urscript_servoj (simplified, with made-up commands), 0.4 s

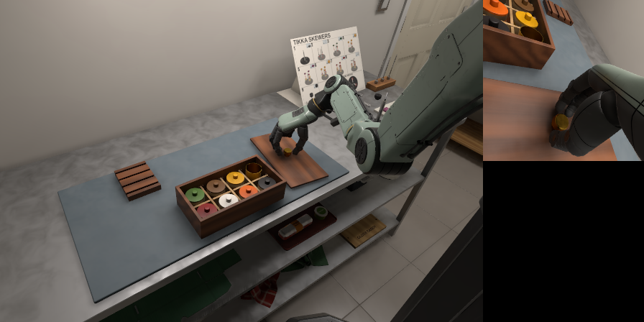R joints 68 17 75 37 -89 -84, 379 -407 47, 0 0 -100, 96 29 0, 34, tips 19 29 148, 31 82 150, 8 83 150, -14 49 80. Torso joints 825. Base. Camera 255 468 704, 24 -73 -64, -93 -35 5
servoj([1.1864, 0.3002, 1.3049, 0.6443, -1.5457, -1.4733])
rq_move(179)
set_thumb([0.019, 0.029, 0.148])
set_index([0.031, 0.082, 0.150])
set_middle([0.008, 0.083, 0.150])
set_ring([-0.014, 0.049, 0.080])
set_torso([0.825])
set_base([0.000, 0.000, 0.0000])

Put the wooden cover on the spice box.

servoj([1.1863, 0.2989, 1.3069, 0.6440, -1.5441, -1.4743])
rq_move(203)
set_thumb([0.019, 0.033, 0.148])
set_index([0.031, 0.074, 0.150])
set_middle([0.008, 0.076, 0.150])
set_ring([-0.013, 0.048, 0.080])
set_base([0.000, 0.000, 0.0003])
